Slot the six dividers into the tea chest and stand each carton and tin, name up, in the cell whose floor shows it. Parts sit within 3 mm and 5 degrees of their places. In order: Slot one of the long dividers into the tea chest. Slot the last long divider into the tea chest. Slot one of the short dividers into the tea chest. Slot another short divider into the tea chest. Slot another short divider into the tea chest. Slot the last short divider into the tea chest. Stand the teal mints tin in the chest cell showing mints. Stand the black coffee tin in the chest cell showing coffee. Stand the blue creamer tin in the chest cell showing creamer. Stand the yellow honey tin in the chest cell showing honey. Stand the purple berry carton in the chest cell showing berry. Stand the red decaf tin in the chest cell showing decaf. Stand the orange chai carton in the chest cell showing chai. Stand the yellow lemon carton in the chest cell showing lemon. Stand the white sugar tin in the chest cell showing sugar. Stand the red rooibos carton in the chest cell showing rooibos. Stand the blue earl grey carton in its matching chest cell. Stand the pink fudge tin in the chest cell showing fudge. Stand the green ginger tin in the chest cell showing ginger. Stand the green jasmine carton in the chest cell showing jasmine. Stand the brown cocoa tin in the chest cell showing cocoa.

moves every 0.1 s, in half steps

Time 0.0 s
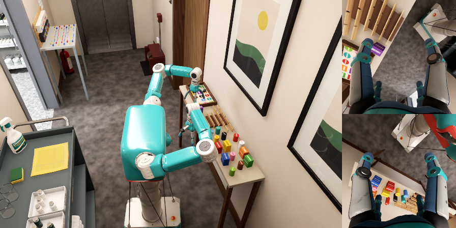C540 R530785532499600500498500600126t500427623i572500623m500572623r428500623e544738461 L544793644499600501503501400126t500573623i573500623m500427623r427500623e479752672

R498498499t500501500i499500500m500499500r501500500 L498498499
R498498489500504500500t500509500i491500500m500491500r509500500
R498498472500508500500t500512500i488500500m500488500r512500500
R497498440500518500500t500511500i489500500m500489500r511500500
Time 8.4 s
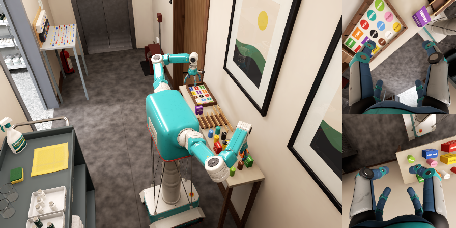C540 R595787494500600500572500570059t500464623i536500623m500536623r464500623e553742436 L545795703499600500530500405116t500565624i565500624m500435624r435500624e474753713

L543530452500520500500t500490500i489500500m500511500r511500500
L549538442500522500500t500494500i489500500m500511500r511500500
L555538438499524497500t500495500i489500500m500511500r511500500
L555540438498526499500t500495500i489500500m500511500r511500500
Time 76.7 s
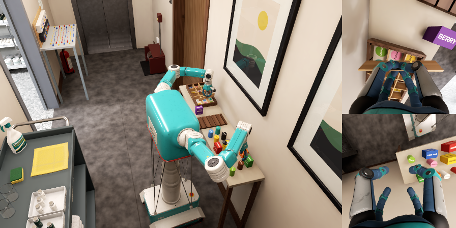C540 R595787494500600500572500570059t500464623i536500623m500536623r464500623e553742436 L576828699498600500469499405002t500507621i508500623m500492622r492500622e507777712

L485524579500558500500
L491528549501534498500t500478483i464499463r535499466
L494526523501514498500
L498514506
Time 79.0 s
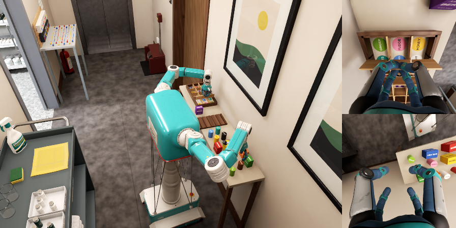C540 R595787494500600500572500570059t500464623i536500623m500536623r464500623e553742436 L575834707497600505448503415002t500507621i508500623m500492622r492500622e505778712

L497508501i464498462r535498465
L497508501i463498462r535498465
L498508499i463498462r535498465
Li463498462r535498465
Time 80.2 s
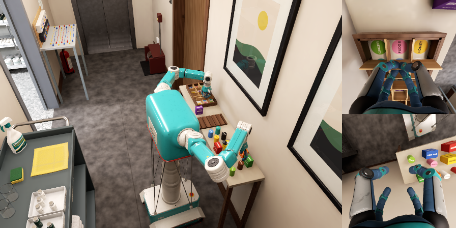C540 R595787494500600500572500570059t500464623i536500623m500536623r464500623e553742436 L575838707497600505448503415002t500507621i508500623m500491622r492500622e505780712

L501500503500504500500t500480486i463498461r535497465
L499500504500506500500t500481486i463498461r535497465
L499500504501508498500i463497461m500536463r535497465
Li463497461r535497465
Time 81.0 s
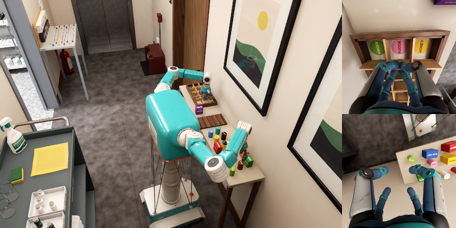C540 R595787494500600500572500570059t500464623i536500623m500536623r464500623e553742436 L575840707499600506446504416002t500507621i508500623m500492622r492500622e504780712

L497508498501496496500i463497461r535497465
L498508499i463497461r535497465
L498506499t500481487i463497461r535497465
L498508499i463497461r535497465
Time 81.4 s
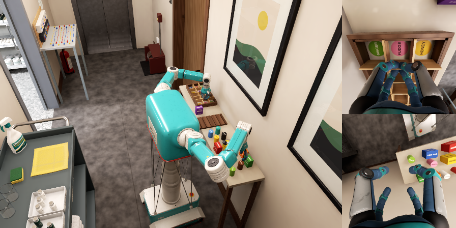C540 R595787494500600500572500570059t500464623i536500623m500536623r464500623e553742436 L575842707500600506447505416002t500507621i508500623m500492622r492500622e503781713

L498508499i463497461r535497465
L500508500i463497461r535497465
L500506500i463497461r535497465
L498504499i463497461r535497465
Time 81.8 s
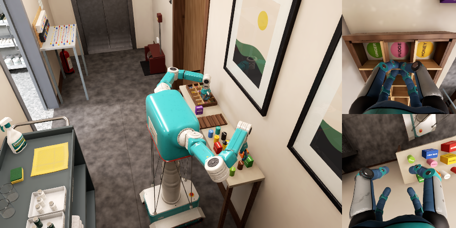C540 R595787494500600500572500570059t500464623i536500623m500536623r464500623e553742436 L575844707500600506447505416002t500507621i508500623m500492622r492500622e503782712

Li463497461r535497465
Li463497461r535497465
Li463497461r535497465
Lt500486491i469498473m500530474r529498476
Lt500495497i488499492m500512493r511499493
Lt500501500i501500500m500499500r499500500
Lt500502500i502500500m500498500r498500500
Lt500503500i503500500m500497500r497500500
Lt500504500i504500500m500496500r497500500
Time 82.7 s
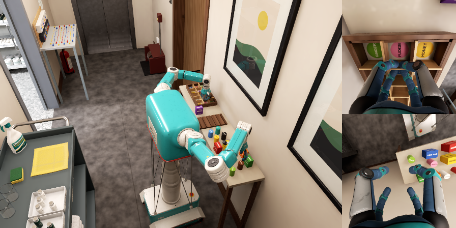C540 R595787494500600500572500570059t500464623i536500623m500536623r464500623e553742436 L575844707500600506447505415008t500510622i510500623m500489623r489500623e503782712

Lt500507501i509500500m500494500r493500500
Lt500509501m500493500r493500500
Lt500504501i505500500m500496500r495500500
Lr498500501
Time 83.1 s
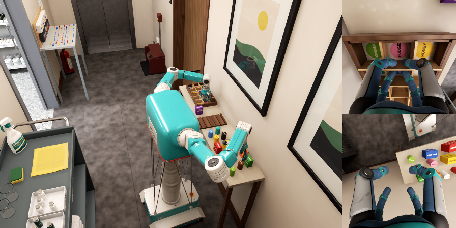C540 R595787494500600500572500570059t500464623i536500623m500536623r464500623e553742436 L574844707500600506447505415021t500518622i516500622m500483623r483500622e503782712

L501494498
L501480496i503500501
L503464485500498500500
L507454451498484499500i501500501
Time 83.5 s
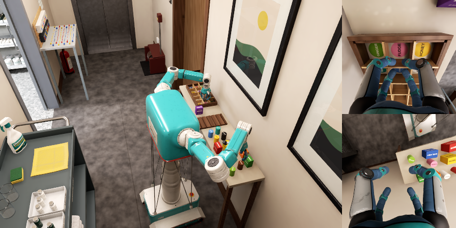C540 R595787494500600500572500570059t500464623i536500623m500536623r464500623e553742436 L575841706500600506447505415021t500517623i518500623m500482623r482500623e504781712

L511452416497468498500t500505500i504500500m500495500r495500499
L515466389496460499500t500514501i512500500m500487501r487500500
L517484376496456499500i512500500m500487501r487500500
L518494371496454499500t500509500i510500500
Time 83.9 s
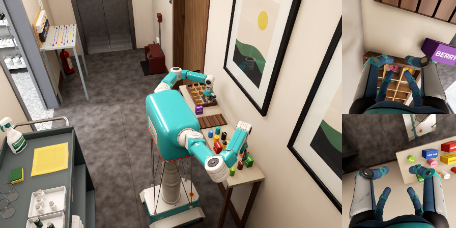C540 R595787494500600500572500570059t500464623i536500623m500536623r464500623e553742436 L578834687500600504469504405037t500526623i525500623m500475623r475500623e512782710

L518494371494454501500i505500500m500495500
L519494370494452501500
L519496370494452501500
L518496371494454501500
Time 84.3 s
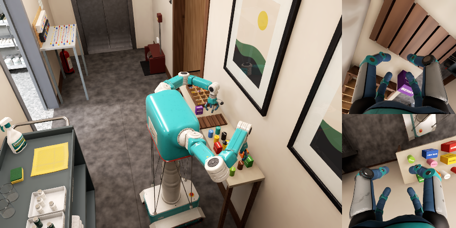C540 R595787494500600500572500570059t500464623i536500623m500536623r464500623e553742436 L583834654499600500508501400050t500532623i532500623m500468623r469500623e528787700

L518494371494454501500
L518494371494454501500
L516494373494454501500
L516494385496458502500
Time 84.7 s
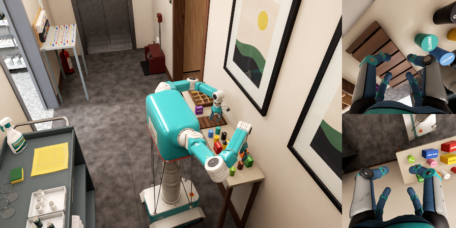C540 R595787494500600500572500570059t500464623i536500623m500536623r464500623e553742436 L587833626499600497541497409050t500532623i532500623m500468623r469500623e544791684

L513496400496464502500e549492432
L509498431497474501500e533484455
L504496459497484501500
L501496481
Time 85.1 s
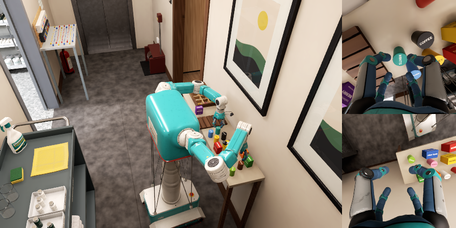C540 R595787494500600500572500570059t500464623i536500623m500536623r464500623e553742436 L590833610499600495559497419050t500532623i532500623m500468623r469500623e552789673

hold
hold
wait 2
L500516500500498500500
L502532501t500496500i495500500m500505500r504500500
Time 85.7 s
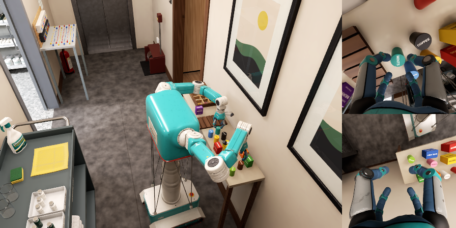C540 R595787494500600500572500570059t500464623i536500623m500536623r464500623e553742436 L590834609499600495560496420050t500532623i532500623m500468623r469500623e552790672

L500534500t500495500m500506500r505500500
L500528500t500495500i495500500r505500500
L500516500t500495500i494500500m500506500r505500500
Lt500495500i495500500m500506500r505500500
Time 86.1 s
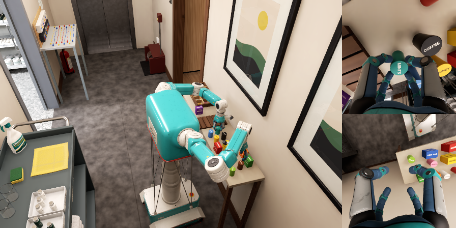C540 R595787494500600500572500570059t500464623i536500623m500536623r464500623e553742436 L590840609499600495560496420038t500526623i526500623m500474623r474500623e551793672

Lt500495500i494500500m500506500r505500500
Lt500501500i499500500m500501500r503500500
Lt500496498i494500497m500507497r505500498
Lt500492497i489500495m500512495r510500496
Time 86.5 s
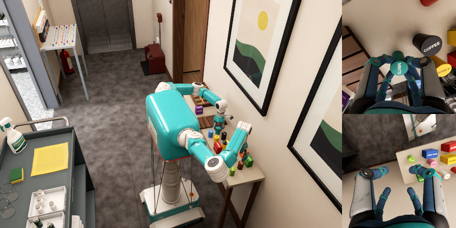C540 R595787494500600500572500570059t500464623i536500623m500536623r464500623e553742436 L590840609499600495560496420034t500524623i524500623m500476624r476500623e551793672

Lt500489496i485500494m500515494r514500494
Lt500490496m500514494
L498494499
L499480502
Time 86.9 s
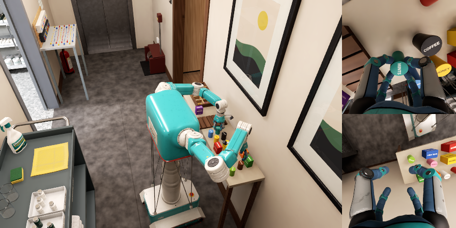C540 R595787494500600500572500570059t500464623i536500623m500536623r464500623e553742436 L590840609499600494560496420033t500523623i523500623m500477623r477500623e551793672

L498462511500496500500
L496444538502478501500
L496436570502460501500
L497452600502446501500
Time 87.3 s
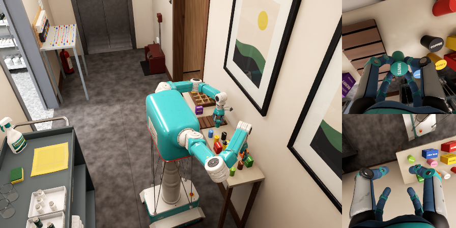C540 R595787494500600500572500570059t500464623i536500623m500536623r464500623e553742436 L590828620500600495575497434033t500523623i523500623m500477623r477500623e549788679

L495478620502438501500
L494492626502434501500
L494498626502434501500
L495498628502434501500
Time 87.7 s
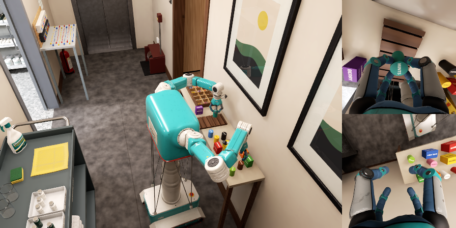C540 R595787494500600500572500570059t500464623i536500623m500536623r464500623e553742436 L589827648501600496598498479033t500523623i523500623m500477623r477500623e536786695

L496498626502434501500
L496498626502434501500
L495498628503436499500
L495496628501436498500
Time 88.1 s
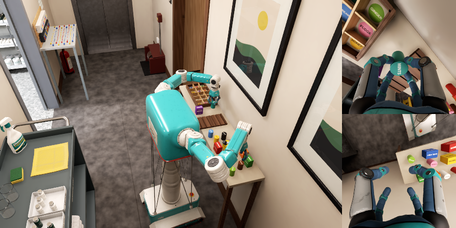C540 R595787494500600500572500570059t500464623i536500623m500536623r464500623e553742436 L588827677503600499596498529033t500523623i523500623m500477623r477500623e522784705

L494498626501434498500
L494498626500434500500
L496498623498436499500
L495498613499442497500
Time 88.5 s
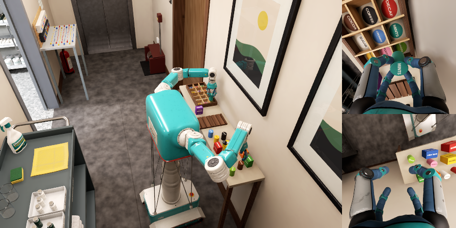C540 R595787494500600500572500570059t500464623i536500623m500536623r464500623e553742436 L587827704504600499570497571033t500523623i523500623m500477623r477500623e513781709

L497498597501450498500
L497498568501464498500
L498498538501480498500
L499498516500492500500
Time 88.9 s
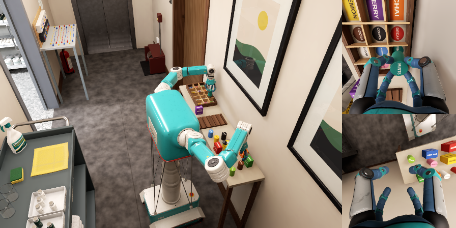C540 R595787494500600500572500570059t500464623i536500623m500536623r464500623e553742436 L586828718505600501551497586033t500523623i523500623m500477623r477500623e512780710

L499496504500498500500
hold
hold
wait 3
L498508499501500498500
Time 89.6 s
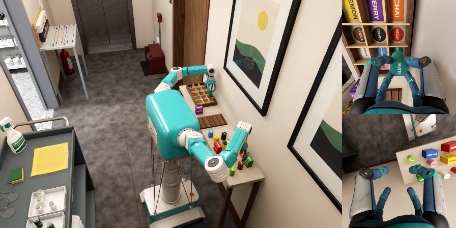C540 R595787494500600500572500570059t500464623i536500623m500536623r464500623e553742436 L586827718505600501551497586033t500523623i523500623m500477623r477500623e512780710

L499522497502498497500
L498536499
L498544499
L498536499
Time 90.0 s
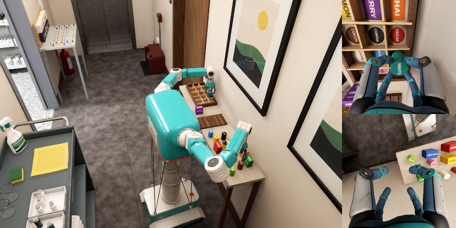C540 R595787494500600500572500570059t500464623i536500623m500536623r464500623e553742436 L586835718506600502550495586033t500523623i523500623m500477623r477500623e511783710

L498522499t500493497i490501496m500510496r510501496
Lt500498499i497500499m500504499r503500499
Lt500501500i501500500m500499500r499500500
Lt500502500i502500500m500498500r498500500
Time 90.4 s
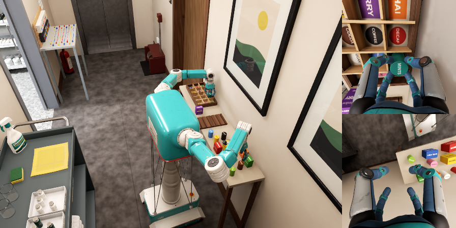C540 R595787494500600500572500570059t500464623i536500623m500536623r464500623e553742436 L586838717506600502551495586035t500525623i524500623m500476624r476500623e511785710

Lt500503500i503500500m500497500r497500500
Lt500504500i504500500m500496500r496500500
Lt500503500
Lm500497500
hold
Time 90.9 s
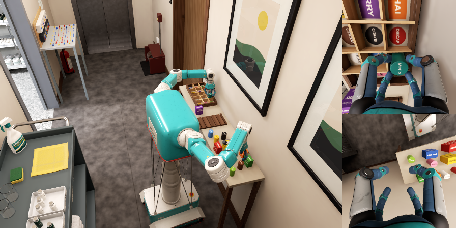C540 R595787494500600500572500570059t500464623i536500623m500536623r464500623e553742436 L586838717506600502550495586044t500529623i529500623m500471624r471500623e511785710

hold
L498480499
L500462493
L503456461
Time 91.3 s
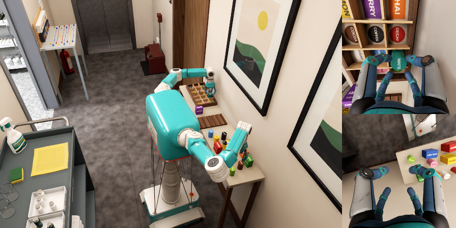C540 R595787494500600500572500570059t500464623i536500623m500536623r464500623e553742436 L586833716506600502550495586045t500529623i529500623m500471624r471500623e511783710

L505460421499502502500t500503500i503500500m500497500r497500500
L508474392499504502500e524508490
L512490375501504503500t500502500
L513498368
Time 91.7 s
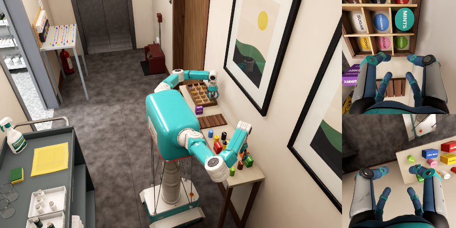C540 R595787494500600500572500570059t500464623i536500623m500536623r464500623e553742436 L589829692505600502552495585050t500532623i532500623m500468624r469500623e515784708

L513496368499502502500
L511496370498504503500
L511498370498504503500
L511498370
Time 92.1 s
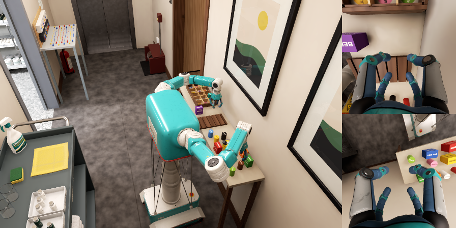C540 R595787494500600500572500570059t500464623i536500623m500536623r464500623e553742436 L592829663503600502554497584050t500532623i532500623m500468624r468500623e528787700

L513498368499504502500e565498450
L513496368499504502500e569492441
L511496370499504502500e569498431
L511498370498504503500e566502421
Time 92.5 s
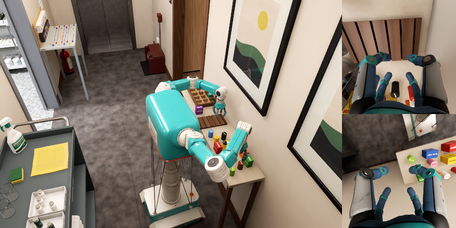C540 R595787494500600500572500570059t500464623i536500623m500536623r464500623e553742436 L595829634502600501557498582050t500532623i532500623m500468624r468500623e543787687

L511498370e562486419
L511496370499502502500e560478412
L510498371499504502500
L510500383499504502500
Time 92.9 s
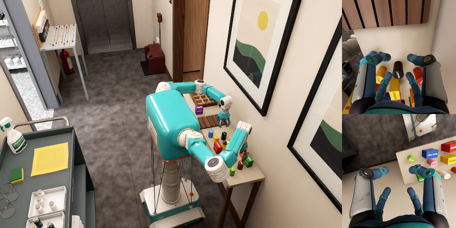C540 R595787494500600500572500570059t500464623i536500623m500536623r464500623e553742436 L598829605500600501559499581050t500532623i532500623m500468624r468500623e556784667

L509502402
L507510437
L501516470
L500512490
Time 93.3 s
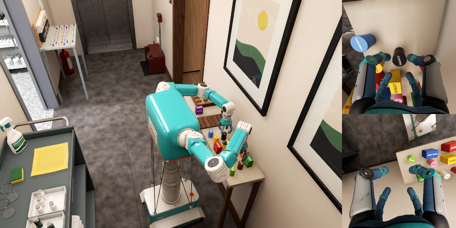C540 R595787494500600500572500570059t500464623i536500623m500536623r464500623e553742436 L599832594500600501559499581050t500532623i532500623m500468624r468500623e561784654

hold
L500498500499502502500
L499496502
L497496501
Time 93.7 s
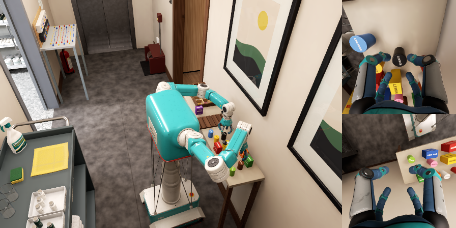C540 R595787494500600500572500570059t500464623i536500623m500536623r464500623e553742436 L599832594500600500560500580050t500532623i532500623m500468624r468500623e560785654

hold
hold
L501516498
L501532498t500496500i495500500m500505500r505500500
L501536498t500495500m500506500r506500500
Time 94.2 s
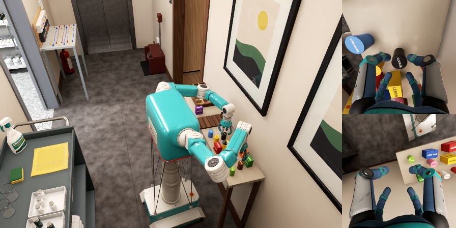C540 R595787494500600500572500570059t500464623i536500623m500536623r464500623e553742436 L599836593499600500560500580049t500531623i531500623m500469624r469500623e560787653

L500530500t500495500i494500500m500506500
L500516500t500495500i494500500m500506500r506500500
Lt500495500i494500500m500506500r506500500
Lt500495500i494500500m500506500r506500500
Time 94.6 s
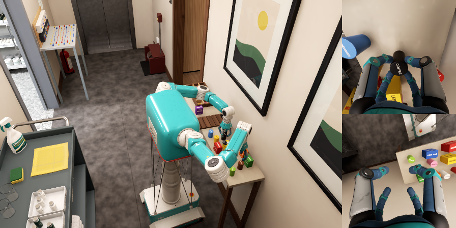C540 R595787494500600500572500570059t500464623i536500623m500536623r464500623e553742436 L600841593500600500560500580035t500525623i525500624m500476624r476500624e560789653

Lt500499500i498500499m500502499r502500499
Lt500496498i493500497m500507497r507500497
Lt500492497i488500495m500512495r512500495
Lt500490496i485500494m500515494r515500494
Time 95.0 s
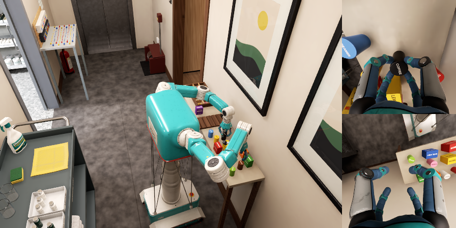C540 R595787494500600500572500570059t500464623i536500623m500536623r464500623e553742436 L600841593500600500560500580033t500523623i523500623m500477623r477500623e560789653

Lr514500494
L498494499
L497480501
L496462509
L490444539
